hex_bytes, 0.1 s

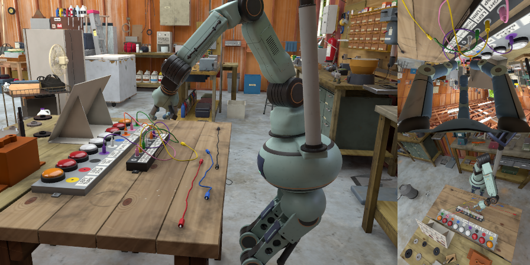R -145 278 1239, -30 71 63, -94 -34 -7, 29, tips 0 -23 147, 19 11 147, -19 11 146. Base. Camera 464, 0 27 96, 100 -1 0

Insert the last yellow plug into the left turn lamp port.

7B276F84D7DF7DF630CC4800800800800800800800800800800800800
